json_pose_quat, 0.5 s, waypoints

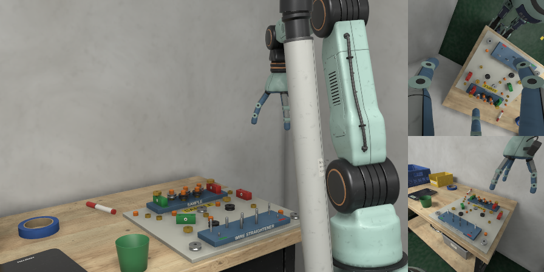R 377 -152 289, 0 0 -100, 0 100 0, 142, tips 0 -82 147, 71 41 147, -71 41 147. Base. Camera -596 816 509, 80 -56 -19, -58 -82 -2
{"arm": {"position": [0.377, -0.152, 0.289], "rotation": [0.000, 0.000, -1.000, 0.001], "gripper": 0.142, "thumb": [0.000, -0.082, 0.147], "index": [0.071, 0.041, 0.147], "middle": [-0.071, 0.041, 0.147]}, "base": [0.000, 0.000, 0.000]}

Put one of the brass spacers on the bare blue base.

{"arm": {"position": [0.376, -0.154, 0.289], "rotation": [0.000, 0.000, -1.000, 0.000]}, "base": [0.007, 0.015, 0.004]}
